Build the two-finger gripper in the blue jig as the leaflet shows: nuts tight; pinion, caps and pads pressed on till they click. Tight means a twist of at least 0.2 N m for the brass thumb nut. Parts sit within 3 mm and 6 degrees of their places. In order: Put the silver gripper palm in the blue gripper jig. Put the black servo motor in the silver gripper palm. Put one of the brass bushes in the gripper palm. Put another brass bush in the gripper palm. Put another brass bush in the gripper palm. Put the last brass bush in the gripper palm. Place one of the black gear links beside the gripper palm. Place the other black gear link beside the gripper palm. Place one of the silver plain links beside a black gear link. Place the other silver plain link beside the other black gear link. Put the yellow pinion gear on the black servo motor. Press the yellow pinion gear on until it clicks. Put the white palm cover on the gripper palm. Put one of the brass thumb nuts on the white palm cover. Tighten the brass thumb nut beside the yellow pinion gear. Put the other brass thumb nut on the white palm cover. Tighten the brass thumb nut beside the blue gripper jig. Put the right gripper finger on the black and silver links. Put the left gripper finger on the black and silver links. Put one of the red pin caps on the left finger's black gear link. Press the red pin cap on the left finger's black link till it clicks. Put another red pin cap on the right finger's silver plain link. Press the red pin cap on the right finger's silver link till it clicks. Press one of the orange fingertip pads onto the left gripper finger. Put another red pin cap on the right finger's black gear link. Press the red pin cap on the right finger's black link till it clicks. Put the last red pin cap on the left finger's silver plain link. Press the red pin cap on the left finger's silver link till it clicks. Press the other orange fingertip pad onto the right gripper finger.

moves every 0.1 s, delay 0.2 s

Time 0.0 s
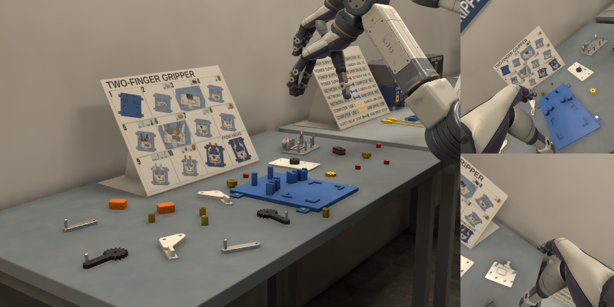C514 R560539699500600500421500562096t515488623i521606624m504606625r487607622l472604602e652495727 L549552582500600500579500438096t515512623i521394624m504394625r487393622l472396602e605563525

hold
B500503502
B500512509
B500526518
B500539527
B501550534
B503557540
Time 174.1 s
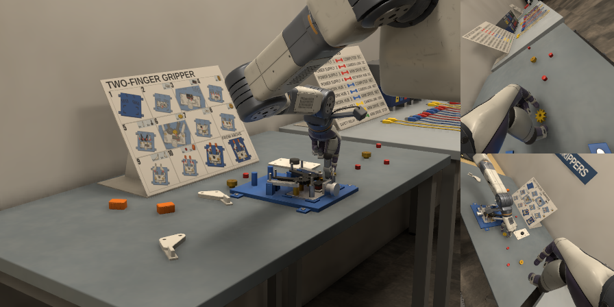C514 R628530655500600500401500515008t515530625i515564626m506544574r490540566l479539559e705503597 L563609628500600500462500407024t515481624i515426625m506457574r490460566l478461559e511544536

Lt500496500i500504500
Lt500496500i500504500
Lt500496500i500504500
Lt500496500i500504500
Lt500496500i500504500
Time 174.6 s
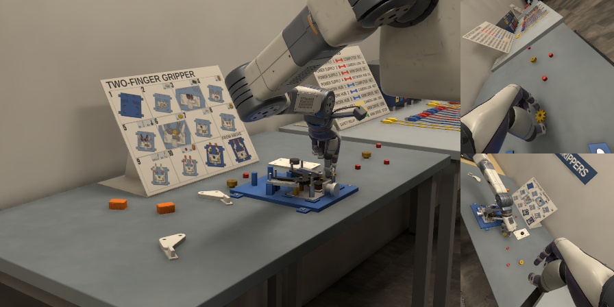C514 R628530655500600500401500515008t515530625i515564626m506544574r490540566l479539559e705503597 L563609628500600500462500407015t515474624i516432625m506457574r490460566l478461559e511544536

Lt500495500i500505500
Lt500497499i500504499
Lt500497499m500500497r500500497l501499498
Lt500494498i501507498
Lm500500497r500500497l501500497
Lt500494499i500506499m500500497r500499497l500500498
hold
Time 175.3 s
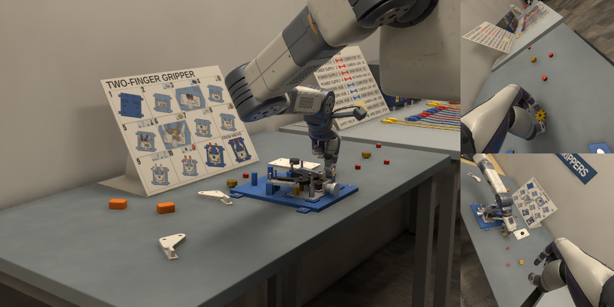C514 R628530655500600500401500515008t515530625i515564626m506544574r490540566l479539559e705503597 L563609628500600500462500407011t515471624i515434625m506457572r490460564l479460558e511544536

hold
L500500500
L500498500
L500494500
L500489501
L499479500
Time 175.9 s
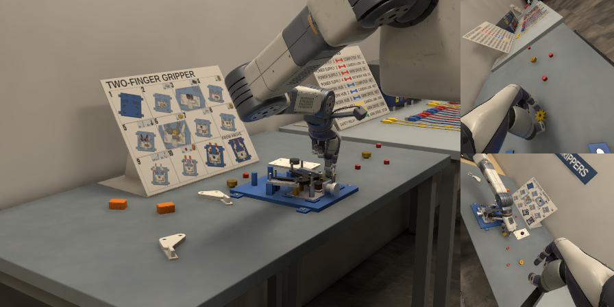C514 R628530655500600500401500515008t515530625i515564626m506544574r490540566l479539559e705503597 L563609627500600500462500407011t515471625i515434626m506457569r490459561l478460556e511544536

L499468498500501500500
L497461490500502500500
L495460481500505500500
L490471467500508500500
L487481455500511500500e464490472
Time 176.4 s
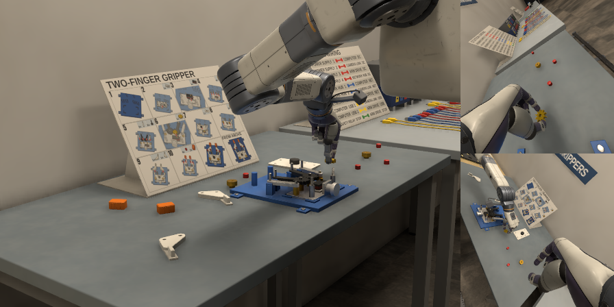C514 R628530655500600500401500515008t515530625i515564626m506544574r490540566l479539559e705503597 L562597626500600500461500408011t515471625i515434626m506457569r490459561l478460556e506540536

L484492446499512500500e462493464
L483497443499514500500e464493460
L484501445499514499500e468495459
L485503449499513499500
L489507460499509499500
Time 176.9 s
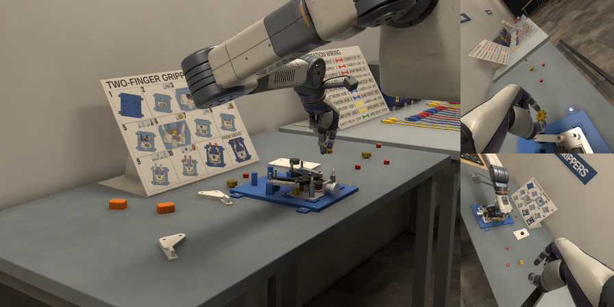C514 R628530655500600500401500515008t515530625i515564626m506544574r490540566l479539559e705503597 L556589605499600501446500416011t515471625i515434626m506457569r490459561l478460556e490536522

L493512473499506500500
L497518486499504500500
L498519495
L499515500
L500508500
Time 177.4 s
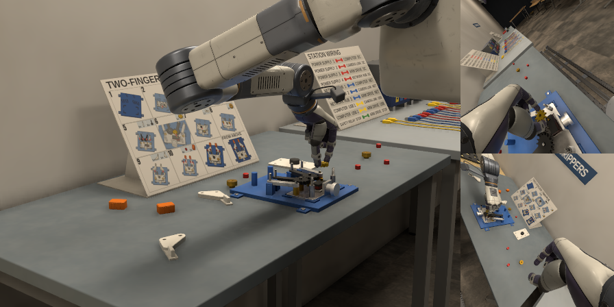C514 R628530655500600500401500515008t515530625i515564626m506544574r490540566l479539559e705503597 L551592588500600500435500424011t515471625i515434626m506457569r490459561l478460556e482536508

hold
L500501500
hold
hold
hold
hold
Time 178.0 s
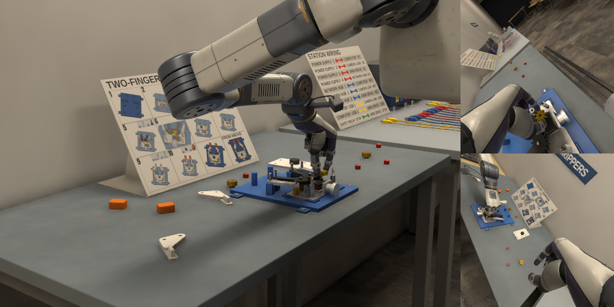C514 R628530655500600500401500515008t515530625i515564626m506544574r490540566l479539559e705503597 L551597588500600500434500425011t515471625i515434626m506457569r490459561l478460556e482537508

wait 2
L500501500
L501503500500501500500
L501504500
L500504500
L500504500
L500504500
L500504500
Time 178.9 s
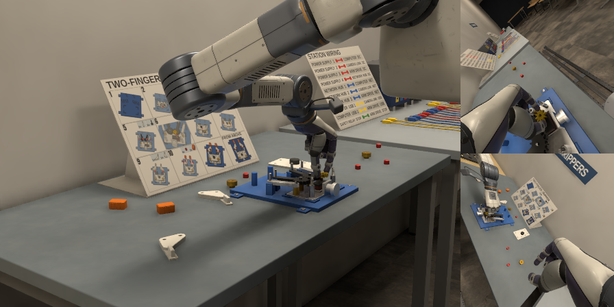C514 R628530655500600500401500515008t515530625i515564626m506544574r490540566l479539559e705503597 L551598588500600500434500425011t515471625i515434626m506457569r490459561l478460556e483538508

L500505500
L500505500
L500504500
hold
hold
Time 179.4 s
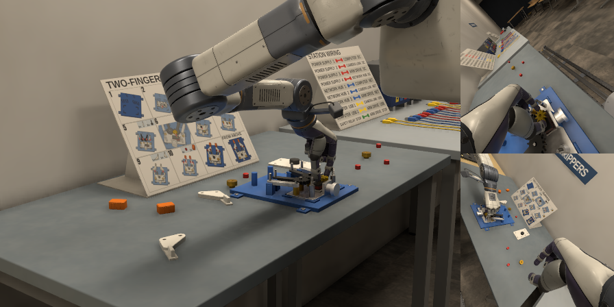C514 R628530655500600500401500515008t515530625i515564626m506544574r490540566l479539559e705503597 L551600588500600500434500425011t515471625i515435626m506457569r490459561l478460556e483539508

hold
Lt500496499i501504499l500500499
Lt500499500i500501500l500500499
Lt500501500i500499500l500500501
Lt500503500i500497500l500500501
Lt500504500i500496500
hold
Li500499500m500500502r500500502l501500501
hold
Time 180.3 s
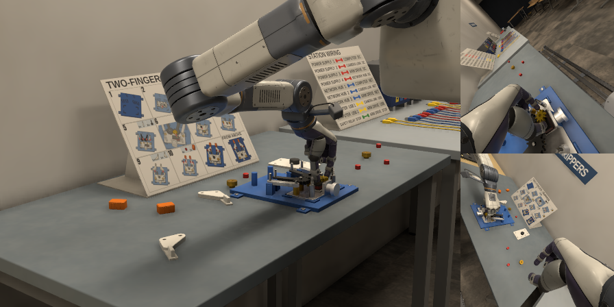C514 R628530655500600500401500515008t515530625i515564626m506544574r490540566l479539559e705503597 L551600588500600500434500425015t515474625i515431626m506457569r490459561l478460556e483539508

Lm500500502l501500501
Lr500501501l500500501
Lm500500501
L500499500
L500498500
L500497500
L500496500m500500501r500500501l501500501
L501494501m500500502r500500502
L502492502m500500502
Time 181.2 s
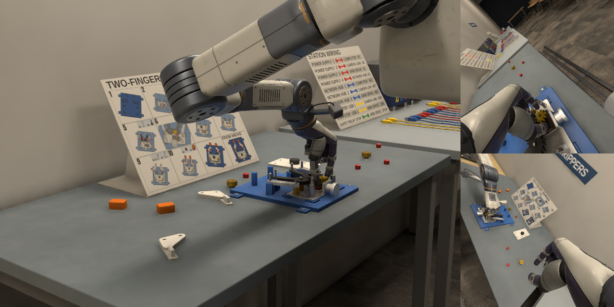C514 R628530655500600500401500515008t515530625i515564626m506544574r490540566l479539559e705503597 L551600588500600500434500425017t515476625i515430626m506457571r490460563l478460558e483539508

L505494506m500499502l500500501
L507496509r500500501
L509499511
L508501510
L505503506
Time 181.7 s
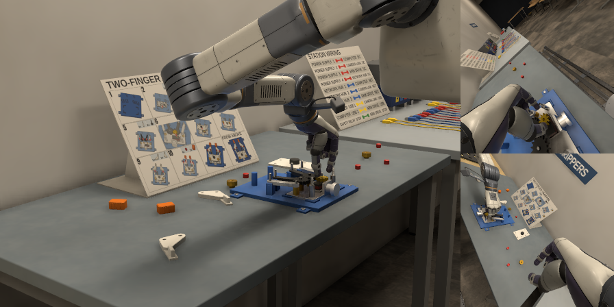C514 R628530655500600500401500515008t515530625i515564626m506544574r490540566l479539559e705503597 L553597590500600500434500425018t515476625i515430626m507456574r490460565l478461559e484538510

L502504502
L499504500
L500504499
hold
L500503500
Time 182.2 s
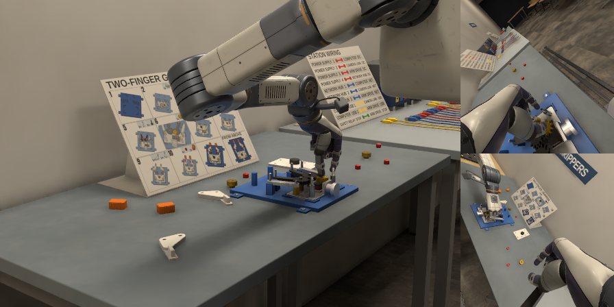C514 R628530655500600500401500515008t515530625i515564626m506544574r490540566l479539559e705503597 L555598593500600500434500425018t515476625i515430626m507456574r490460566l478461559e486539513

hold
hold
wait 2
L499505499
L499508499t500500499
L499510499
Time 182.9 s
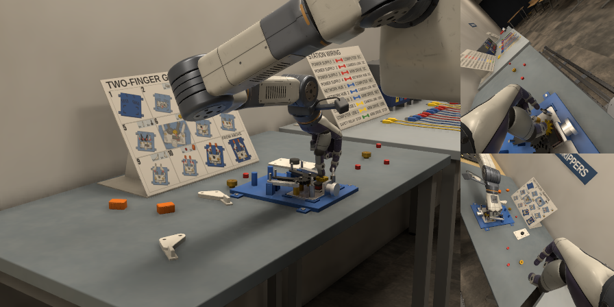C514 R628530655500600500401500515008t515530625i515564626m506544574r490540566l479539559e705503597 L555598593500600500434500425018t515476625i515430626m507456574r490460566l478461559e486539513

L500511500
L500511500
Lt500499501
L499511499
hold
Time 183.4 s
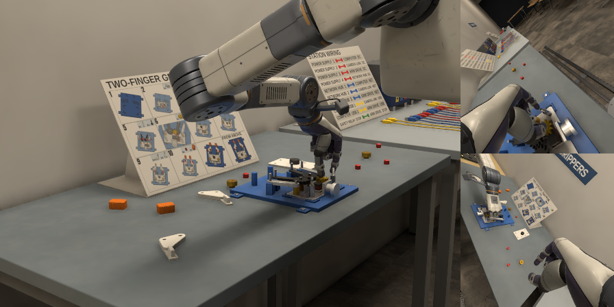C514 R628530655500600500401500515008t515530625i515564626m506544574r490540566l479539559e705503597 L555599593500600500434499425018t515476623i515430626m507456574r490460566l478461559e486540513

hold
hold
Lt500499502
hold
hold
